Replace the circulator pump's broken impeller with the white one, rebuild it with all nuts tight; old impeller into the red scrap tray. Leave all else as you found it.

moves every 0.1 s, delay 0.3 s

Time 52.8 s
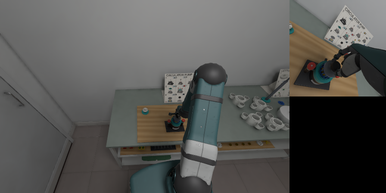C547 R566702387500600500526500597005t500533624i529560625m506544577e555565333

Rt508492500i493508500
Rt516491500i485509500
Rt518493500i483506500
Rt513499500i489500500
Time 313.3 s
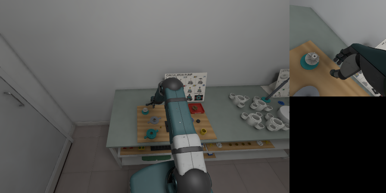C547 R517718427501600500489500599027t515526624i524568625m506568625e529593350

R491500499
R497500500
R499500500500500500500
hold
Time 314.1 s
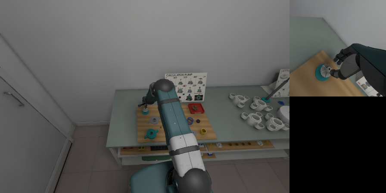C547 R502718426500600500480500598027t515526624i524568625m506568625e521594349

R500520500
R500515500
R501509500
hold
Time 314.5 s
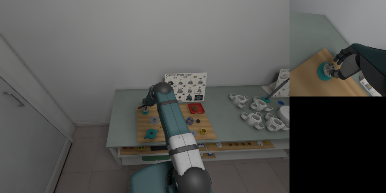C547 R502726427500600500480500598027t515526624i524568625m506568625e521600350

hold
R500500500
hold
Rt500504500i500496500m500495500
hold
Ri500496500m500495500
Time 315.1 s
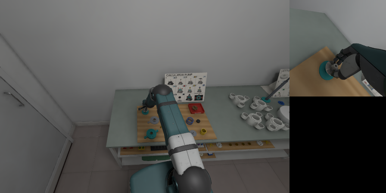C547 R502729427500600500480500598027t515526624i524568625m506568625e521604351

Rt500504500i500496500m500495500
Ri500496500m500495500
Rt500503500i500495500m500495500
Rt500504500i500495500m500495500
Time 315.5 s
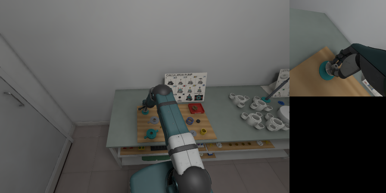C547 R502729427500600500480500598019t515530624i524564625m506563625e521604351

Rt500504500i500495500m500495500
Rt500499500i500495500m500499500
Rt500501500i499499500m500498499
R500501500t500506498i499499499m500497498
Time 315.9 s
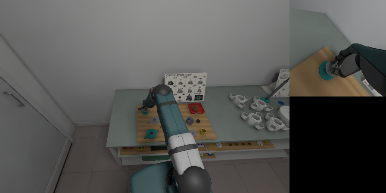C547 R502729427500600500480500598010t515533624i524559625m506557626e521604351

Rt501510497i499499499m500496498
Rt500508498m500497499
Ri500497499
hold
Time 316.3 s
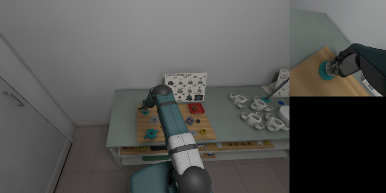C547 R502729427500600500480500598009t515533624i524557625m506556625e521604351

Ri499497499m500496498
hold
hold
Rt500507498
hold
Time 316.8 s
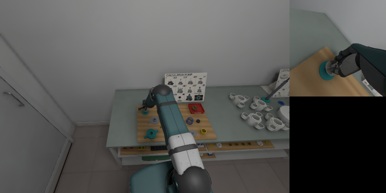C547 R502729427500600500480500598008t516534624i524557625m506556625e521604351

R500496500
R500488500
R500478500
R500470500t500508498
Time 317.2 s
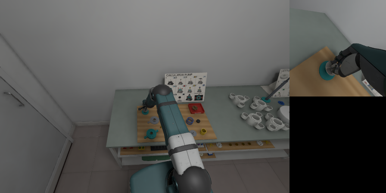C547 R502729427500600500480500598008t516534624i524557625m507556625e521604351

R501462499
R504454498500501500500i500496499
R510450494
R516451490499503500500t499508498
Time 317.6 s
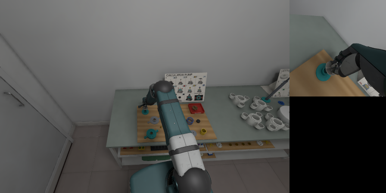C547 R502719427500600500480500598008t516534624i524557625m507556625e521597350

R524457486499504500500
R532465481499505500500
R539475477499506500500
R543484474499508500500
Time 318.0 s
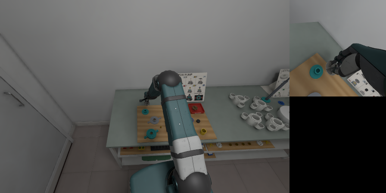C547 R507699424500600500483500599007t516534624i524557625m507556625e524579343

R546491473500508500500
R548497472500509500500
R548500472499509500500
R548500472499510500500
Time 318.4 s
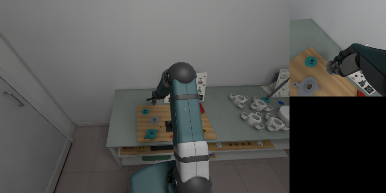C547 R523689414500600500493500600007t515534624i524557625m507556625e532566336

R548500473499510500500
R548500473500510499500
R547500473500510499500
R545500474500510500500
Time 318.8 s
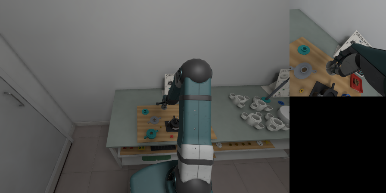C547 R542689402500600500507500600007t515534624i524557625m507556625e541560331

R538500478499509500500
R528500484499507500500
R517500490
R509500496
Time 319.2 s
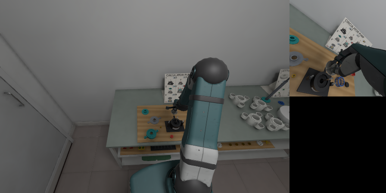C547 R561689391500600500522500598007t515534624i524557625m507556625e549556327

hold
R501500500500500500500
hold
R500502500
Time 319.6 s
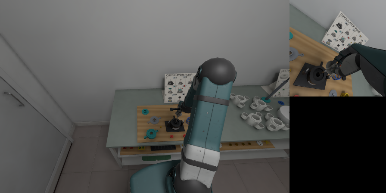C547 R567689387500600500526500597007t515534624i524557625m507556625e553556325

R501506500
R501508500
R501508500
R500506500
hold
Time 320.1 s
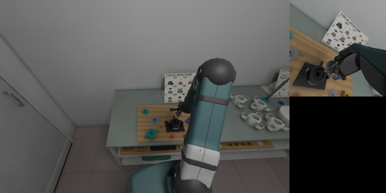C547 R567690387500600500526500596007t515534624i524557625m507556625e554556326

hold
hold
R500507499t501508498
R500515500
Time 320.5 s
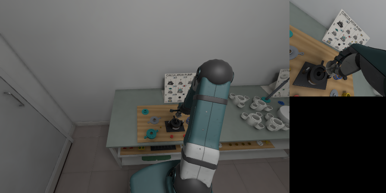C547 R567693387500600500526500596007t515534624i524557625m507556625e554558327

R501522500
R501525500
R500528500
R500530500
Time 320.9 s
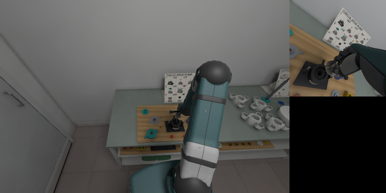C547 R567697387500600500526500596007t516534625i524557625m507556625e555560329

R500532500
R500531500
R500529499
R500526499
